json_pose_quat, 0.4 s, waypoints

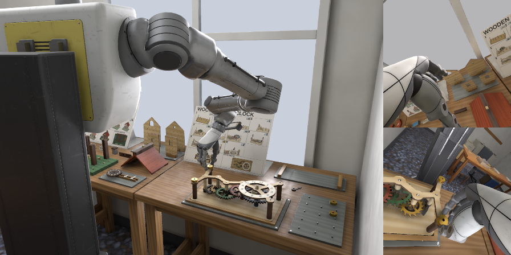R 542 -206 94, 0 0 -100, -83 55 0, 16, tips 16 36 134, 25 75 136, 6 60 133, -11 44 68. L 650 203 369, 0 0 -100, -100 0 0, 104, tips 9 10 133, 25 -112 135, 6 -113 135, -11 -113 131. Base. Camera -565 -525 607, 90 32 -29, 33 -94 -2
{"right": {"position": [0.542, -0.206, 0.094], "rotation": [0.000, 0.474, -0.881, 0.001], "gripper": 0.016, "thumb": [0.016, 0.036, 0.134], "index": [0.025, 0.075, 0.136], "middle": [0.006, 0.060, 0.133], "ring": [-0.011, 0.044, 0.068]}, "left": {"position": [0.650, 0.203, 0.369], "rotation": [0.001, 0.707, -0.707, -0.001], "gripper": 0.104, "thumb": [0.009, 0.010, 0.133], "index": [0.025, -0.112, 0.135], "middle": [0.006, -0.113, 0.135], "ring": [-0.011, -0.113, 0.131]}, "base": [0.000, 0.000, 0.000]}

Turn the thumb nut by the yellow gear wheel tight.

{"right": {"position": [0.539, -0.211, 0.094], "rotation": [0.002, 0.427, -0.904, 0.004], "gripper": 0.000, "thumb": [0.017, 0.053, 0.128], "index": [0.024, 0.063, 0.133], "middle": [0.006, 0.055, 0.132], "ring": [-0.011, 0.044, 0.063]}, "left": {"position": [0.649, 0.203, 0.369]}}
